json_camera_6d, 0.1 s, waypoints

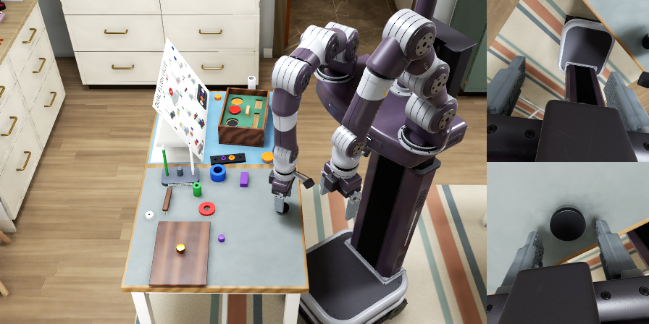R 130 126 1743, 2 71 70, 39 -65 65, 64. L 251 107 1414, 1 71 71, -54 -59 60, 94. Base. Camera 2190, 0 -71 -70
{"right": {"position": [0.130, 0.126, 1.743], "rotation": [-0.922, -0.261, 0.287, 0.388, -0.652, 0.651], "gripper": 0.064}, "left": {"position": [0.251, 0.107, 1.414], "rotation": [-0.843, 0.386, -0.374, -0.538, -0.593, 0.599], "gripper": 0.094}, "base": [0.000, 0.000, 0.000]}

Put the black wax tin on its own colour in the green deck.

{"right": {"position": [0.130, 0.125, 1.743], "rotation": [-0.922, -0.261, 0.287, 0.388, -0.653, 0.651], "gripper": 0.064}, "left": {"position": [0.251, 0.107, 1.414], "rotation": [-0.843, 0.382, -0.379, -0.538, -0.592, 0.600], "gripper": 0.094}, "base": [0.000, 0.000, 0.000]}
